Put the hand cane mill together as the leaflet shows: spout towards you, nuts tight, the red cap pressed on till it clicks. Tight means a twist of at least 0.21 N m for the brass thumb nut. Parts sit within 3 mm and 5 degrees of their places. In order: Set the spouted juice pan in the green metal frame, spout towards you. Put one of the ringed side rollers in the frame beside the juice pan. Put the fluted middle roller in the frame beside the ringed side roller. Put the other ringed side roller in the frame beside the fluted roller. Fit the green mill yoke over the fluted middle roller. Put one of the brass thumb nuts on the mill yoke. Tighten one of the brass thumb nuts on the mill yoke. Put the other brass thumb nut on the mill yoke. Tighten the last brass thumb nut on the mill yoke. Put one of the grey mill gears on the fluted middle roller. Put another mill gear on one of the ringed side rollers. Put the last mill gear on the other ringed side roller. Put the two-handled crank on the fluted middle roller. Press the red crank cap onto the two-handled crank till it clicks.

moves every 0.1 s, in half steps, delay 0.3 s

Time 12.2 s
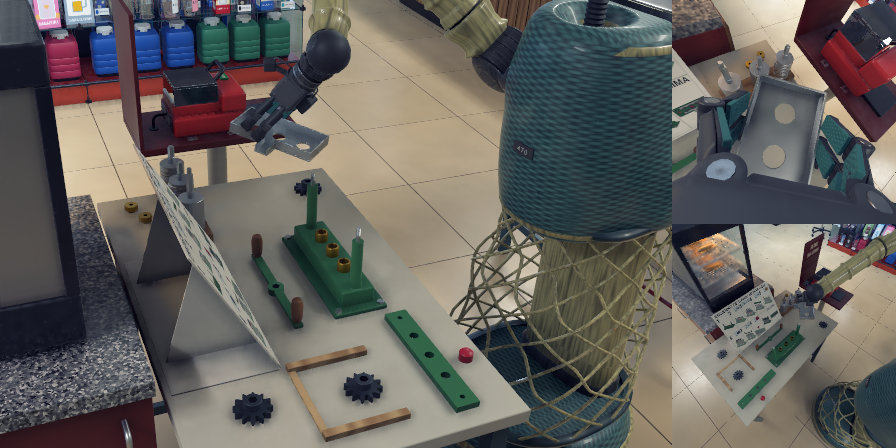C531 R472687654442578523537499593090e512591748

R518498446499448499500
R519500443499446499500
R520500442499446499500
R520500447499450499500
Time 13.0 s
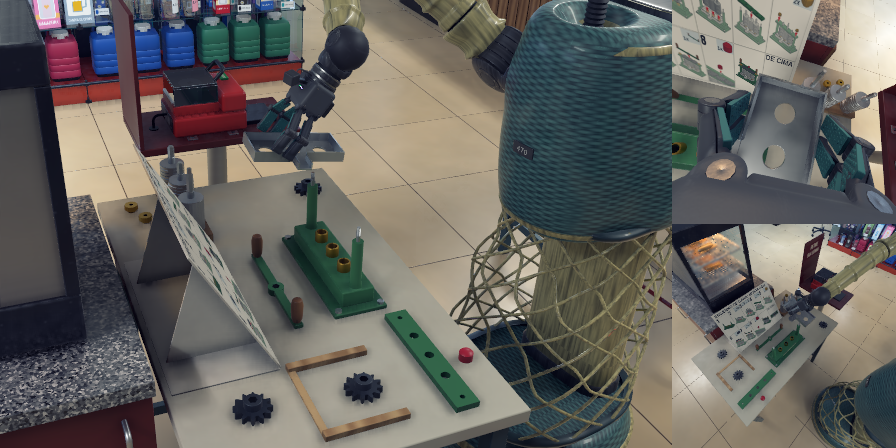C531 R480686630443579478462499593090e509596753

hold
hold
R513500478500478500500
R525500456500454500500
R531500451499446499500
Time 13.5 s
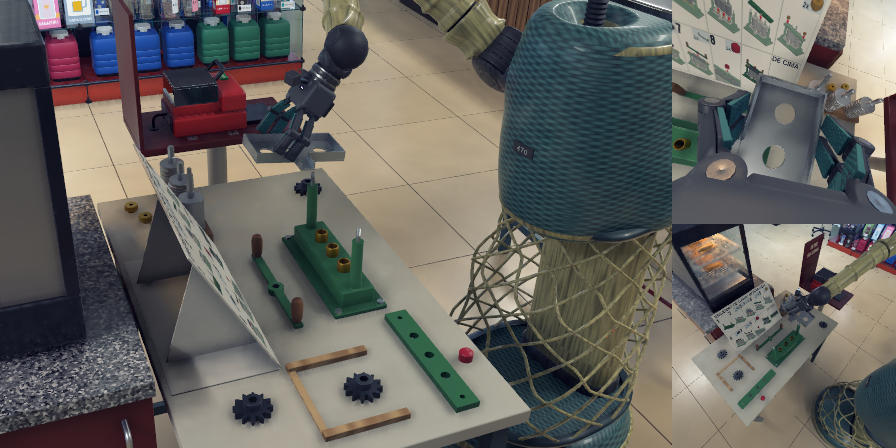C531 R480686629443579476460500592090e509597754

R535498455499446499500
R536498459499446499500
R537500461500448497500e482532513
R537500461500448500500
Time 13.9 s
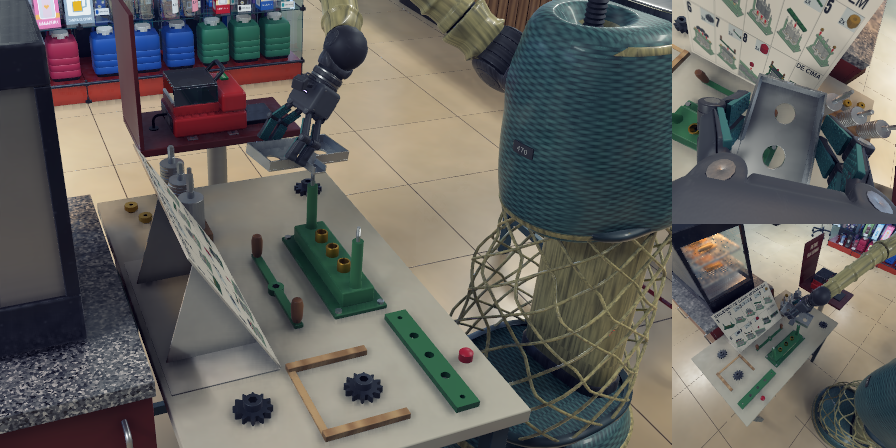C531 R484686622452579462438499578090e507600756

R539502460500446500500
R540502458499446499500
R540502458500446497500
R540502458500444497500
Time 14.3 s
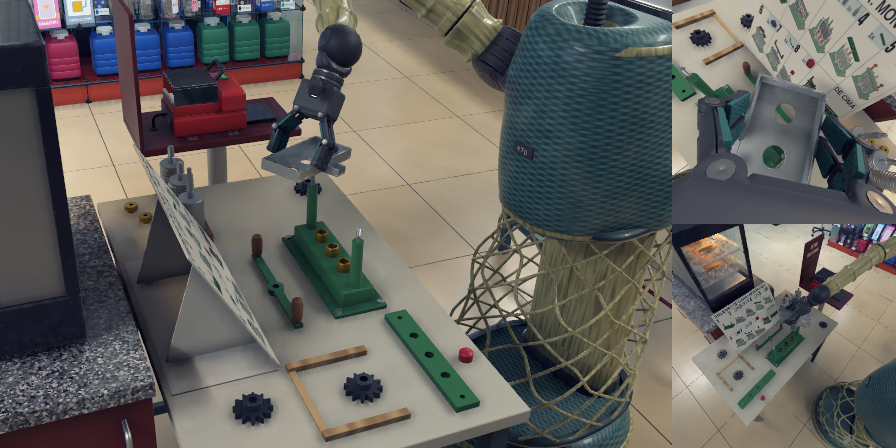C531 R492687613470579447413499549090e504605758

R540502458499444499500
R540502461499446499500
R539504462499450499500
R542508460499454499500
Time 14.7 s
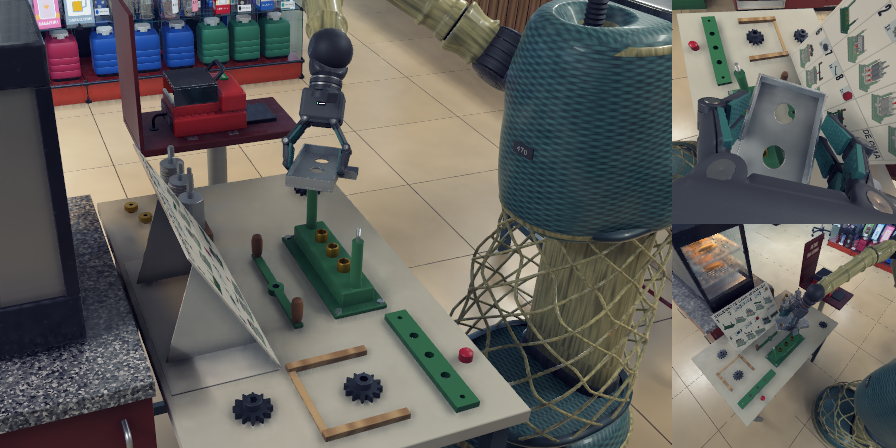C531 R500687605494579439401500510090e498613756

R543516456499460499500
R542536457500474500500
R537554464500488500500
R525566477500496500500
